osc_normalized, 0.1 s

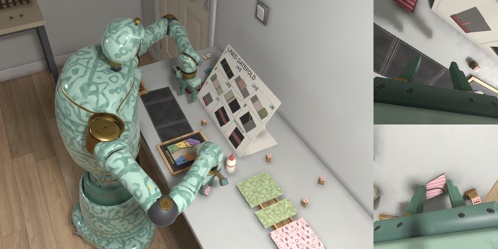R 446 -206 16, -2 0 -100, -57 -82 1, 43. L 352 244 83, -1 -1 -100, 73 -68 0, 60. Base. Camera 408 -1063 1270, -3 69 -73, 100 5 1

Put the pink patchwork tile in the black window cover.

[-0.032, 0.045, 0.077, 0.008, -0.019, -0.045, 0.30, 0.000, 0.000, 0.000, 0.000, 0.000, 0.000, -0.09, 0.000, 0.000, 0.000]
